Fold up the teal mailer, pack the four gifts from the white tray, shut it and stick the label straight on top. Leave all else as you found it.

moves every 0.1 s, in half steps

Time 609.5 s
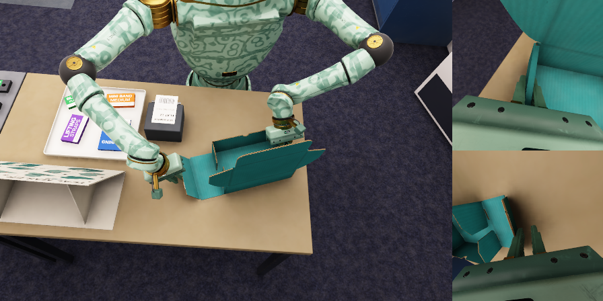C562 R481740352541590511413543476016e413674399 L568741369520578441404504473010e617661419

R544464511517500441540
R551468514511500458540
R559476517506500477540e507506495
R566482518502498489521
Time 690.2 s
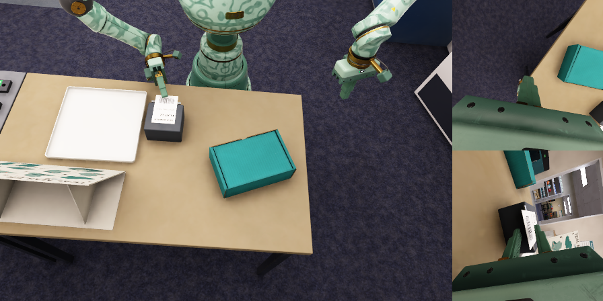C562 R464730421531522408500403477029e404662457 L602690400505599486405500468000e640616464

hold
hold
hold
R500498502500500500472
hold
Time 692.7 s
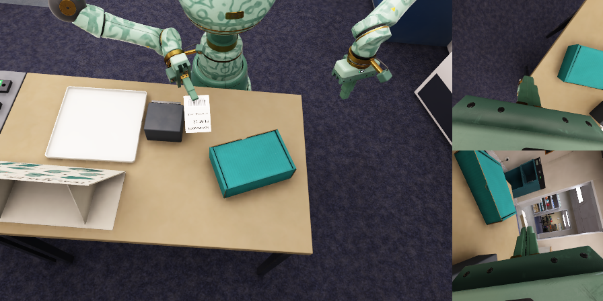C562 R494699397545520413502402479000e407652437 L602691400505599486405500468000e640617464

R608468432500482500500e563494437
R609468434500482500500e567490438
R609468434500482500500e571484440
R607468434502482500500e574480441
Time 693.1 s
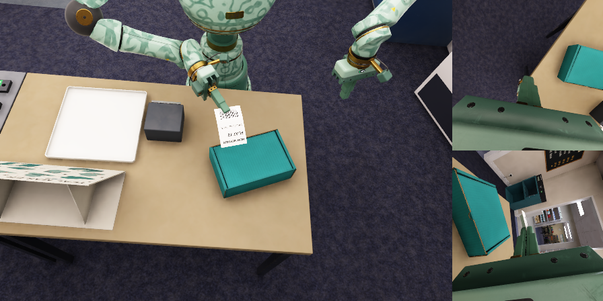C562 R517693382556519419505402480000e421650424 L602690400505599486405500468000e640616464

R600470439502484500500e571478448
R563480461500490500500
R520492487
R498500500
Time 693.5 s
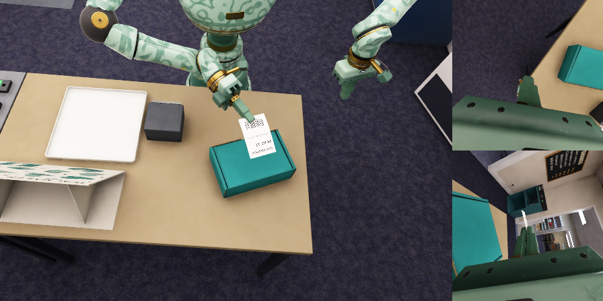C562 R531689373562519424506402481000e431647417 L602691400505599486405500468000e640617464

hold
hold
hold
hold
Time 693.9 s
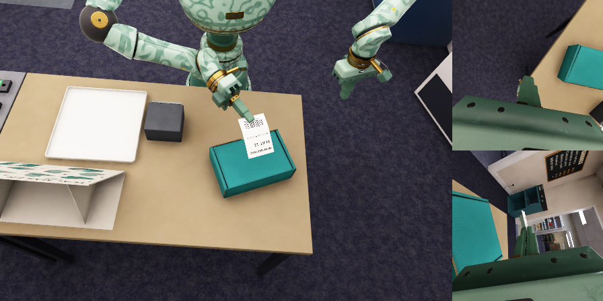C562 R531689373562519424506402481000e431648417 L602691400505599486405500468000e640617464

R500502500
hold
hold
hold
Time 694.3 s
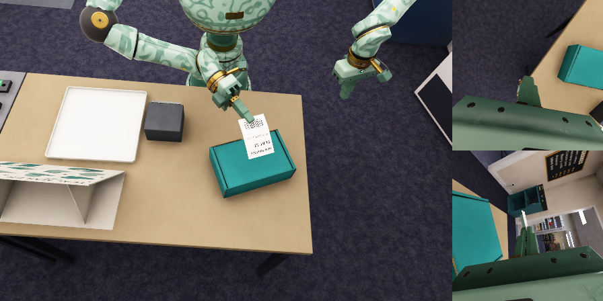C562 R531689373562519424506402481000e431648417 L602691400505599486405500468000e640617464

R500504502e494518511 L500504500
R498516500e483560535 L500518500e500530502
R496534499e478596552 L500534502e503556504
R496548499500500502500e483610557 L500548502502500500500e505566503
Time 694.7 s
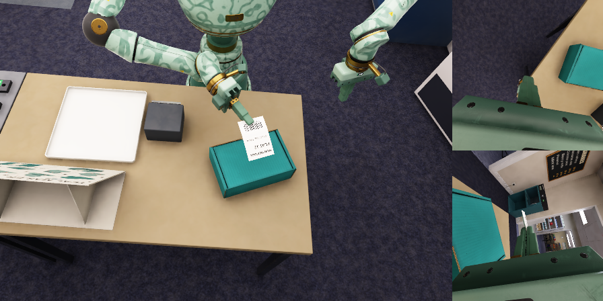C562 R531693373562519424506402480000e429659423 L602695400505599487405500468000e641623464

R498556498e494610560 L500556500e502568500
R498548498e498592549 L500548500e504560501
R496544501e501584544 L500544502e504556501
R498538502e505580542 L500538500e504552501
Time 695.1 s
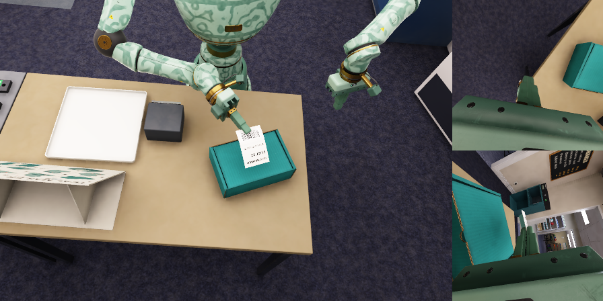C562 R531704373562520425507402480000e428680434 L602706400505599487405501468000e641636464

R498528502e506576539 L500528500e506548501
R498512500e505558534 L500512500498500500500e507534503
R498500500e506530521 Le503516504
R500496500498502498500e504506510
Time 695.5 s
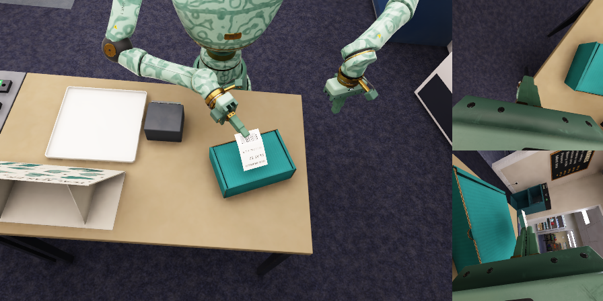C562 R531708373563520425507402480000e429691441 L602709400505599486405500468000e642643465

R500500502e503500504
Re500502502
hold
hold
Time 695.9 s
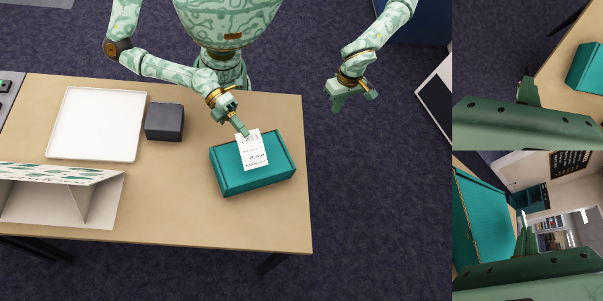C562 R531708373562519424506402480000e429691441 L602709400505599486405500468000e642643465

R498522502500500502500
R498544502
R500540502
R500522500
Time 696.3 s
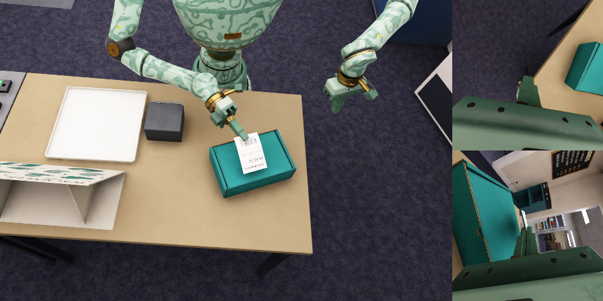C562 R531714374562520424507402480000e431693444 L602709400505599486405500468000e642643465

hold
hold
R500500502
hold
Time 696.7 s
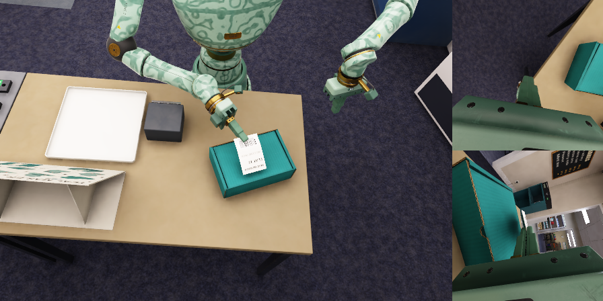C562 R531715374562520424507402480000e431694444 L602709400505599486405500468000e642643465

hold
R504508499500498500500
R510518498500496500500
R508522499
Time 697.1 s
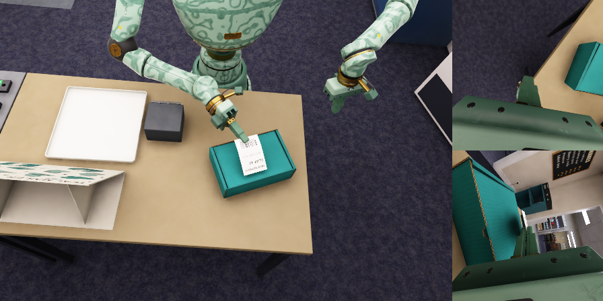C562 R532717373563520425507402480000e432694444 L602709400505599486405500468000e642643465

R502522502
R499522504
R497520507
R497518507
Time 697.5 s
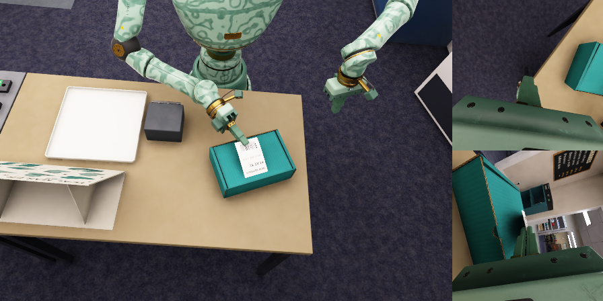C562 R532722374563520425507402480000e434696447 L602709400505599486405500468000e642643465

R497518507
R497518507
R497516507
hold
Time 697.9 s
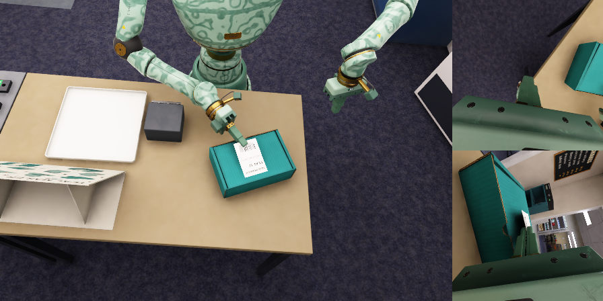C562 R532725375563520425507402480000e435697449 L602709400505599486405500468000e642643465

hold
R500500500
hold
R500500500500500500510
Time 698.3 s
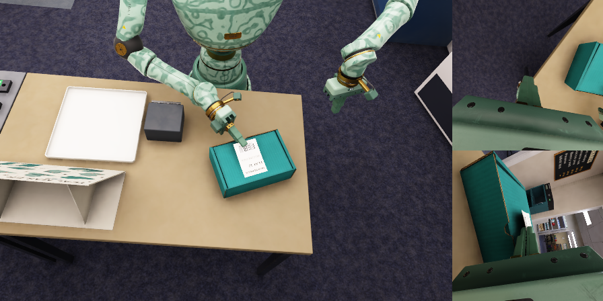C562 R531726375563520425507402480000e435697450 L602709400505599486405500468000e642643465

hold
hold
hold
hold
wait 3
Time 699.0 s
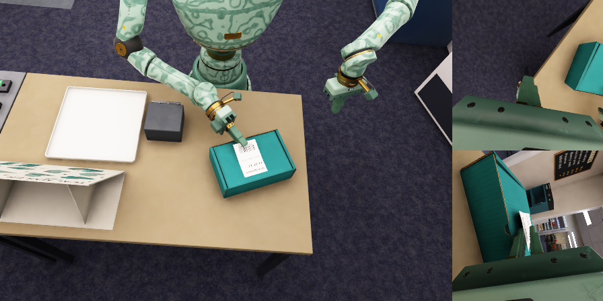C562 R531726375563520425507402480010e435697450 L602709400505599486405500468000e642643465

R500496502
hold
hold
hold
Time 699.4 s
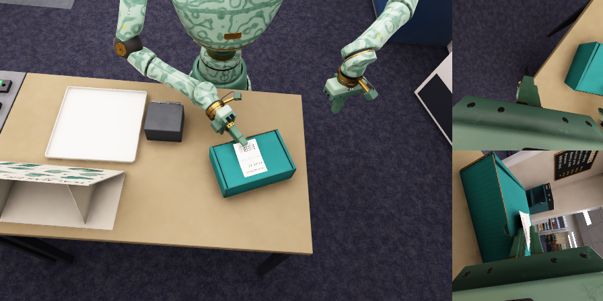C562 R532726375563520425507402480010e435697449 L602709400505599486405500468000e642643465

R501494496513502508500
R503490493527506516500
R505490493534506521500
R505494495538506522512
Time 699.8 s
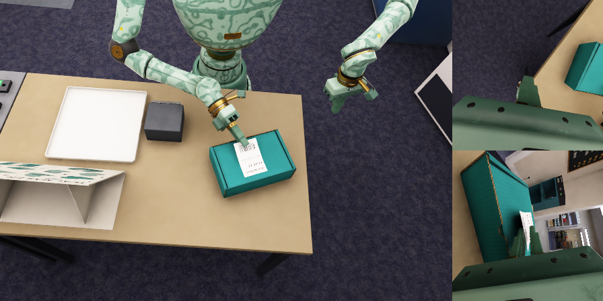C562 R532724374558537427515407465010e433693440 L602709400505599486405500468000e642643465

R507496493547506529500
R509498492556508533500
R511500490561508537500
R509504490563510538520
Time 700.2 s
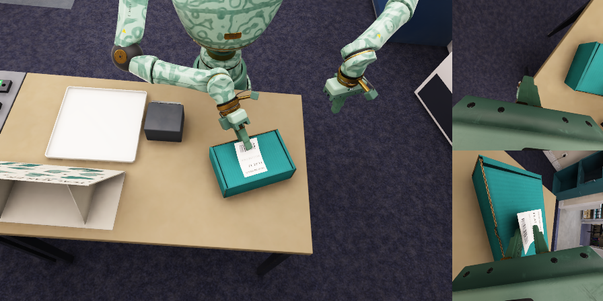C562 R533724372544568442529427438022e441684425 L602709400505599486405500468000e642643465

R508506489565510540500e597446434
R509510490565510538513
R507510493561510537500
R506510497556510533500
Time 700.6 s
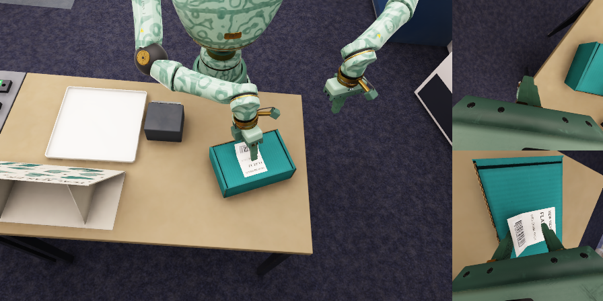C562 R534727369514598483538479410055e463673414 L602709400505599486405500468000e642643465

R506510499545508527500
R504512501529506518500
R500516500520504513500
R498516500518502511500
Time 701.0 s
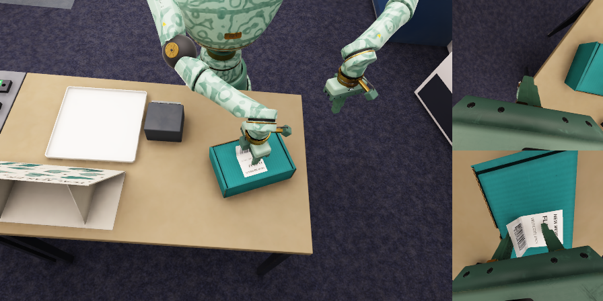C562 R535728369499600508535508407055e482663412 L602709400505599486405500468000e642643465

R496518503513502508500
hold
R495520507502502502500
R491520518502502502540
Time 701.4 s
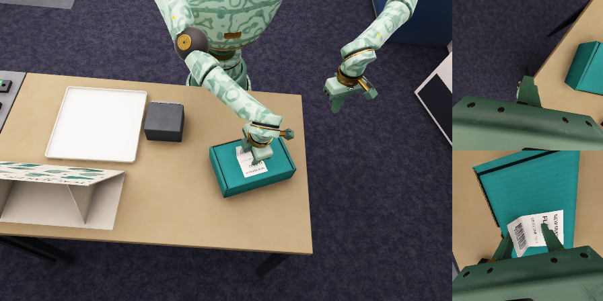C562 R535728369496599512534513407055e488659413 L602709400505599486405500468000e642643465

R486518527504502501540
R500500498500500500500
L502502498
hold
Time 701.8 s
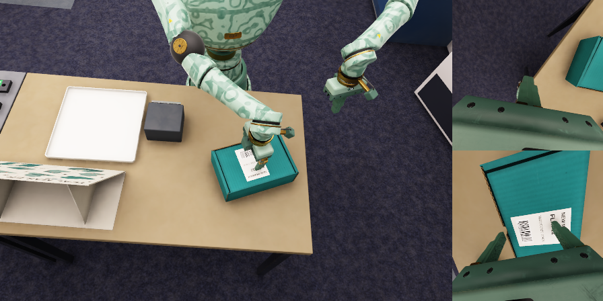C562 R536728369496599510534511407095e486661412 L602710400505599487405500468000e642643465

R497500505502500502468
hold
hold
hold
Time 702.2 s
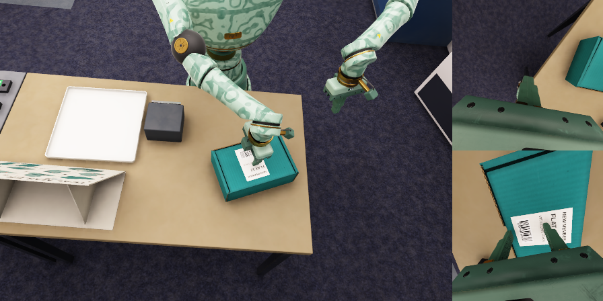C562 R535728369495599511534512407063e487661413 L602709400505599486405500468000e642643465

R505498483491502495487
R511498468482504491460
R511500468483504493463
R506502477487502494500
